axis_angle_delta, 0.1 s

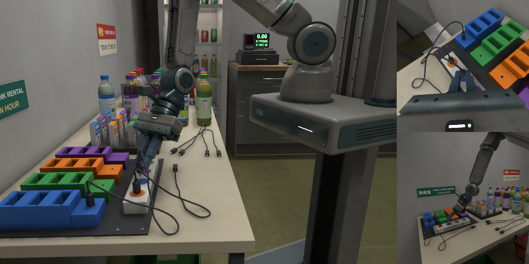R 571 44 80, 54 36 -76, 55 -83 0, 12. Base. Camera 706 686 357, -38 -87 -30, -92 40 0

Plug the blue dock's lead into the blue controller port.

position: -0.1 0.0 -1.5; gripper: 0.0
base: 0.0 0.0 0.0
